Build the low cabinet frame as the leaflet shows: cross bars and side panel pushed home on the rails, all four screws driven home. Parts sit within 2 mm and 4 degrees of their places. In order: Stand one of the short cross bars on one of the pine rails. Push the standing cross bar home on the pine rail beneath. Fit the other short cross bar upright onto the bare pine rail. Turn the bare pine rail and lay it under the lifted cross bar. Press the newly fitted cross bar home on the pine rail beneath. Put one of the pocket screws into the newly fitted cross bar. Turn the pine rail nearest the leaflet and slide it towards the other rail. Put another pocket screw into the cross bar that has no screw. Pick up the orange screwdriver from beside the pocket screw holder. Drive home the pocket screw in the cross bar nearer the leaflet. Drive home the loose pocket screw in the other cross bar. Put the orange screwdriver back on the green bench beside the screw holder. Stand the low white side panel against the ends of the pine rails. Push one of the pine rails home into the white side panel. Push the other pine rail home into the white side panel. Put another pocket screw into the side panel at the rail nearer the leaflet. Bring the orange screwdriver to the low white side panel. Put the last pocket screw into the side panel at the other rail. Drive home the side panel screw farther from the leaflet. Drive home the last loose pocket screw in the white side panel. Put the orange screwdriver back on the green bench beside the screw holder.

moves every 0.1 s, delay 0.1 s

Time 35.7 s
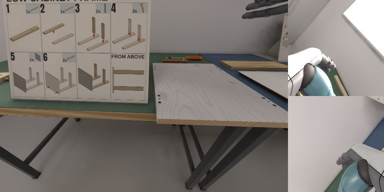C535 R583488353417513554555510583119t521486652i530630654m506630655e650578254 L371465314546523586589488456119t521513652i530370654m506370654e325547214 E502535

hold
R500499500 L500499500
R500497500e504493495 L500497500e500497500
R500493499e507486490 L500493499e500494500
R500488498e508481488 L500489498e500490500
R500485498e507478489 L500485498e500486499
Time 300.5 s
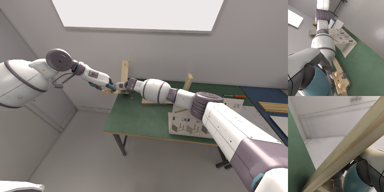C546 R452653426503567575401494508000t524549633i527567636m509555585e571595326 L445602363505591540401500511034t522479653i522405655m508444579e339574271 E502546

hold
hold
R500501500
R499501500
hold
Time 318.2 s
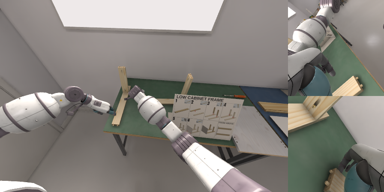C546 R499679409534594499503500600035t521520647i523594645m509556579e552637293 L436651353503597526401500511049t521489653i522395655m508446593e338583260 E502546

R499497499
R499498496500497500500
R499498492500493500500
R500500488500489500500
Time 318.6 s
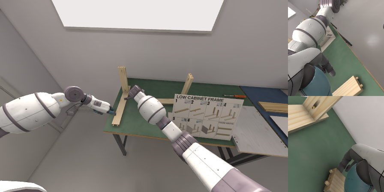C546 R499678408534594500502500600035t522520647i523594645m509556579e552637293 L436651353503597526401500511049t521489653i522395655m508446593e338583260 E502546

R500500484500485500500
R499500483500483500500
R500499482500483500500e529505489
R499500482500483500500
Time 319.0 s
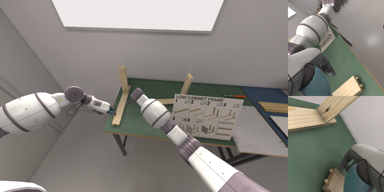C546 R498678403534594506484500599034t526520647i523594645m509556579e560640288 L436651353503597526401500511049t521489653i522395655m508446593e338583260 E502546

R500500482500483500500
R500499481500483500500
R500499480500483500500t498522496
R500500480500482500500
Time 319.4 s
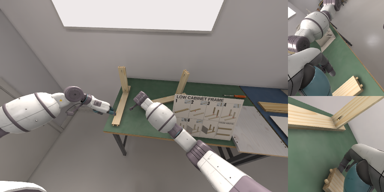C546 R498678396533593514462500593034t525520647i523594645m509556579e571642284 L436651353503597526401500511049t521489653i522395655m508446593e338583260 E502546

R500500480500483500500
R500500479500483500500
R500500478500483501500
R500500478500482501500t498521496
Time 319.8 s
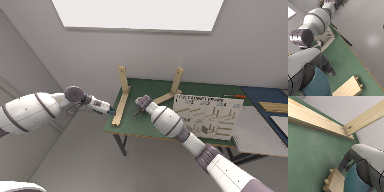C546 R498678387530593521442500582034t525520647i523594645m509556579e581642279 L436651353503597526401500511049t521489653i522395655m508446593e338583260 E502546

R500499477500483500500
R500499476500483500500e530491495
R500499475500483500500
R501500474500482500500
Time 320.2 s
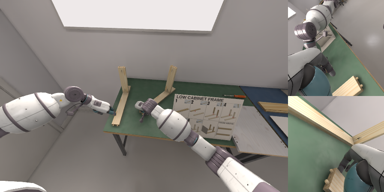C546 R497678378525593528425500566034t524520647i523594645m509556579e592640276 L436651353503597526401500511049t521489653i522395655m508446593e338583260 E502546

R500500472500483500500
R501500470500483501500
R500499468500483501500t497521496
R501499466501483500500
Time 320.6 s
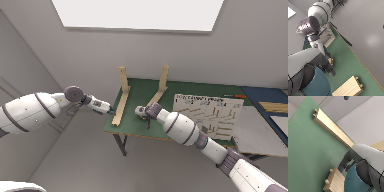C546 R497678367518592534412500548034t524520647i523594645m509556579e603636273 L436651353503597526401500511049t521489653i522395655m508446593e338583260 E502546

R500500464501483500500
R500500461501483500500
R500500459500484500500
R500500458500486500500
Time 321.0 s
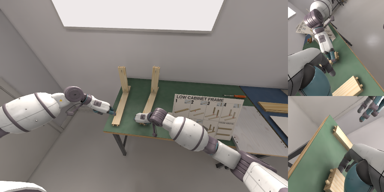C546 R497678353511592539404500527034t522520647i523594645m509556579e613632269 L436651353503597526401500511049t521489653i522395655m508446593e338583260 E502546

R500500458500488500500
R499500457501491500500
R499500459501495500500
R499500465501497500500
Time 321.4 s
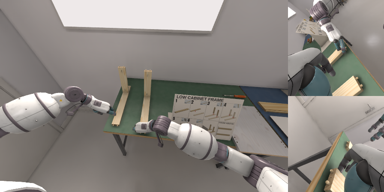C546 R496678336504591541401500511034t521520647i523594645m509556579e621629263 L436651353503597526401500511049t521489653i522395655m508446593e338583260 E502546

R500500474
R500500485t502521495
hold
hold
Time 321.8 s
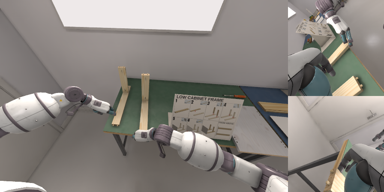C546 R496678325503591542400500508034t520520647i523594645m509556579e624630257 L436651353503597526401500511049t521489653i522395655m508446593e338583260 E502546

hold
hold
hold
R500501500t501516498i502486497
Rt500505499i500495499
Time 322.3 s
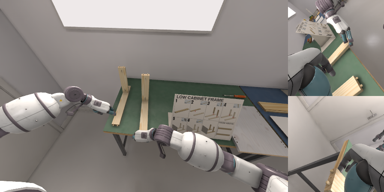C546 R496678325503591542400500508034t521520647i523594645m509556579e624630257 L436651353503597526401500511049t521489653i522395655m508446593e338583260 E502546

Rt500500501i500500501
Rt500500501i500501502
Rt500500503i500501503
Rt499500503i499500503
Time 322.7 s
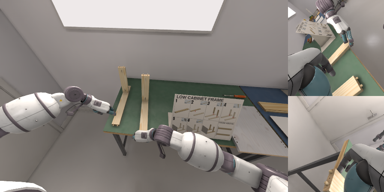C546 R496679325503591542400500508037t521518648i523596646m509556579e624630256 L436651353503597526401500511049t521489653i522395655m508446593e338583260 E502546

Rt499501504i499502506
Rt497496505i499505508m500499504
Rt495495503i500507506m500500507
Rt501493501i500505502m500500507
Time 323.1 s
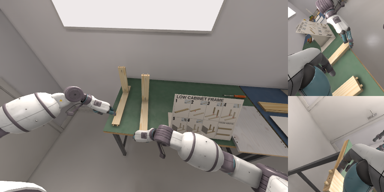C546 R496678325503591542400500508042t519516653i522601654m509555581e624630256 L436651353503597526401500511049t521489653i522395655m508446593e338583260 E502546

R500499500t504496500m500500508
R500494500t505498499i500502499m500499506
R500488501m500499506
R500480501
